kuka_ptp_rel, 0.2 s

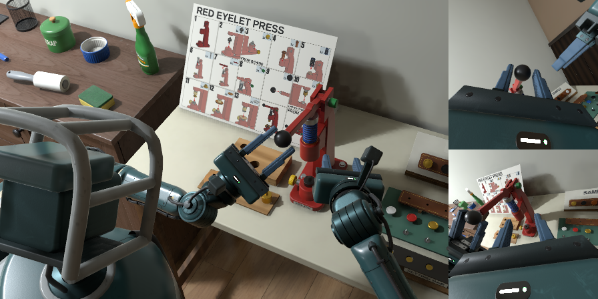R joints 59 53 -50 125 51 -50 -138, 519 -104 1095, 73 58 -37, 56 -81 -16, 46. L joints 52 33 -78 122 -61 -58 -125, 482 8 1117, 80 -38 47, -2 -79 -61, 41. Torso joints 380. Base. Camera -99 -454 1877, 48 51 -72, 65 -75 -10

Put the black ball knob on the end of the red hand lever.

R: PTP_REL {A1 0.30, A2 -8.47, A3 -1.82, A4 6.23, A5 -16.92, A6 -14.44, A7 13.74}
L: PTP_REL {A1 -2.51, A2 1.59, A3 -0.45, A4 2.73, A5 -0.61, A6 -1.82, A7 0.05}
L: GRIP(45.9)
